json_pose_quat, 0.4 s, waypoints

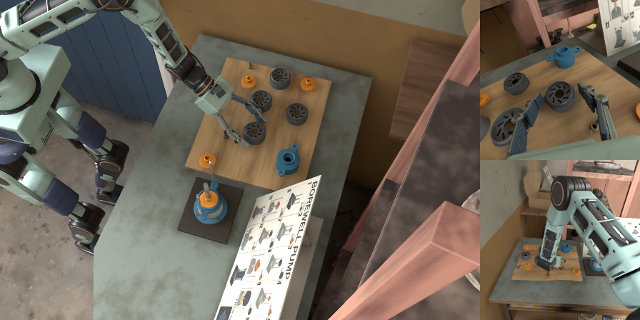R 634 149 837, 78 -23 -58, -29 -96 0, 85. Base. Camera 799 -537 2054, -13 43 -89, 97 25 -2
{"arm": {"position": [0.634, 0.149, 0.837], "rotation": [0.065, 0.878, -0.129, 0.455], "gripper": 0.085}, "base": [0.000, 0.000, 0.000]}

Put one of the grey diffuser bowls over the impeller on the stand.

{"arm": {"position": [0.634, 0.150, 0.837], "rotation": [0.066, 0.876, -0.130, 0.459], "gripper": 0.058}, "base": [0.001, 0.001, 0.000]}
